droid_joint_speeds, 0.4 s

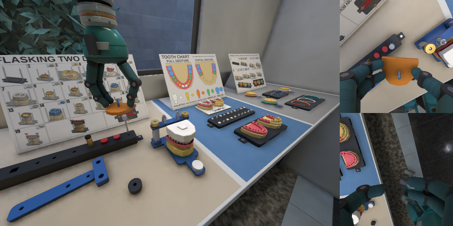R joints 67 100 -49 124 -74 90 22, 333 -360 1042, 0 -1 -100, -93 -36 0, 34, tips 0 -27 130, 12 25 130, -12 25 131. L joints 93 52 -79 97 -85 84 -36, 465 132 966, -1 0 -100, -17 -98 0, 45, tips 0 35 145, 12 -29 146, -12 -26 146. Torso joints 486. Base. Head 0 28. Camera 199 0 1070, 88 0 -47, 0 -100 0

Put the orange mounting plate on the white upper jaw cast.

[0.00, 0.00, 0.00, 0.00, 0.00, 0.00, 0.00, 0.73, 0.000, 0.000, 0.000, 0.000, 0.000, 0.000, 0.000, 0.000, 0.000, 0.17, -0.70, -0.04, -0.34, -0.02, 0.01, 1.53, 0.76, 0.000, 0.000, 0.000, 0.000, 0.000, 0.000, 0.000, 0.000, 0.000, 0.000, 0.000, 0.000, 0.000, 0.00, 0.00]
